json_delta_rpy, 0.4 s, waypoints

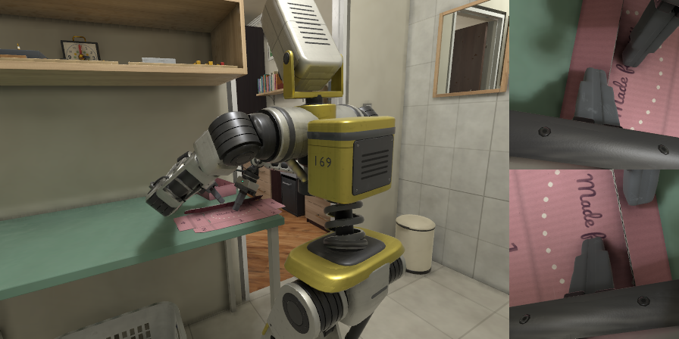R 442 19 17, 7 51 -86, 99 -12 1, 0. L 494 57 43, -13 -53 -83, -99 12 8, 0. Base. Camera -424 482 372, 82 -53 -20, -55 -83 -5

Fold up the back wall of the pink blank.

{"right": {"position": {"x": -1.2, "y": -0.1, "z": -14.7}, "rotation": {"roll": -1.0, "pitch": 0.8, "yaw": -0.1}}, "left": {"position": {"x": -1.0, "y": 4.4, "z": 15.8}, "rotation": {"roll": 0.2, "pitch": 0.4, "yaw": -0.1}}}
